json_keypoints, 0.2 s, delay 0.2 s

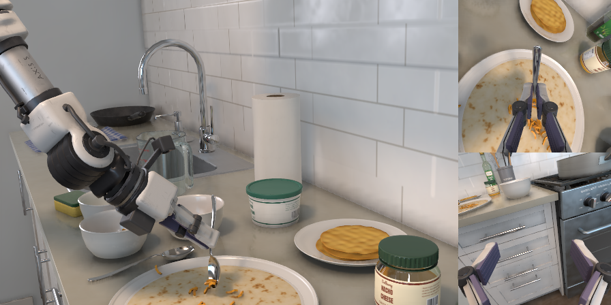R 570 -316 923, 85 52 -9, 50 -85 -16, 96. L 692 244 1007, 55 50 -67, 83 -39 40, 5. Camera 997 -434 1313, -35 91 -23, 94 35 -5
{"right": {"points": [468.6, -378.2, 933.7, 541.2, -266.5, 932.3, 599.7, -364.9, 913.8]}, "left": {"points": [625.8, 184.7, 1087.0, 702.8, 239.6, 1012.0, 682.0, 249.3, 1002.0]}}

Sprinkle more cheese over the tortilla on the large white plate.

{"right": {"points": [468.8, -378.1, 933.6, 541.4, -266.3, 932.2, 599.9, -364.7, 913.7]}, "left": {"points": [635.5, 191.6, 1074.0, 710.4, 247.4, 998.0, 693.8, 255.2, 989.9]}}
